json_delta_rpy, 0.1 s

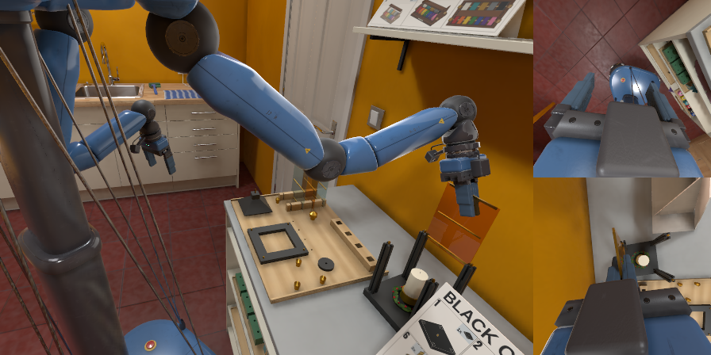R 468 -694 315, -24 -44 -87, -88 47 1, 7. L 303 239 157, 20 2 -98, 10 -99 0, 94. Base. Camera -259 -640 671, 72 51 -48, 60 -79 6

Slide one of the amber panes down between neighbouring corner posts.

{"right": {"position": {"x": -0.7, "y": 0.2, "z": -5.9}, "grip": 0.00}}
